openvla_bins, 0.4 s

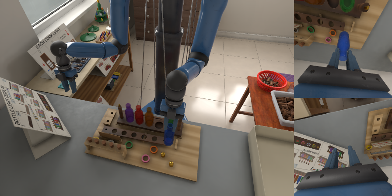R -407 -44 947, -2 81 59, 97 17 -20, 33. L 99 124 761, -4 84 54, 97 17 -20, 25. Base. Camera 855, -3 -67 -74

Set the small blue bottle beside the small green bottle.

128 128 128 128 128 128 90 101 92 182 128 128 128 0 128 128 128
